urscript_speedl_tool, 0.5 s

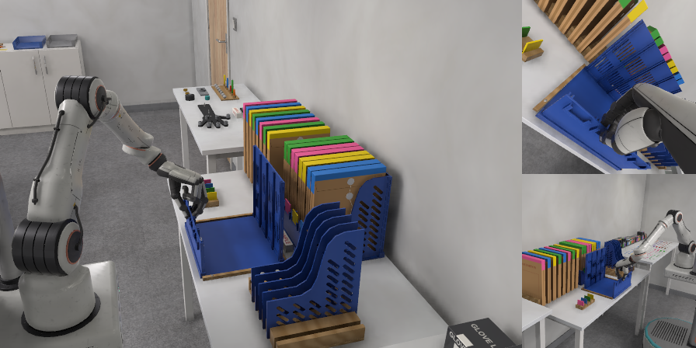R -235 832 1481, 12 96 -25, 97 -6 24, 0, tips 22 56 177, 35 75 178, 9 77 178, -15 61 79, -31 60 72. Base. Camera 958, 0 42 91, 100 0 0

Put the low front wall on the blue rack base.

speedl(in_tool([0.008, -0.001, 0.013, 0.00, -0.02, 0.00]), a=5)
rq_move(254)
set_thumb([0.012, 0.066, -0.048])
set_index([-0.011, -0.037, -0.020])
set_middle([-0.002, -0.033, -0.024])
set_ring([0.001, -0.001, 0.003])
set_little([0.001, -0.002, 0.002])
set_base([0.000, 0.000, 0.000])
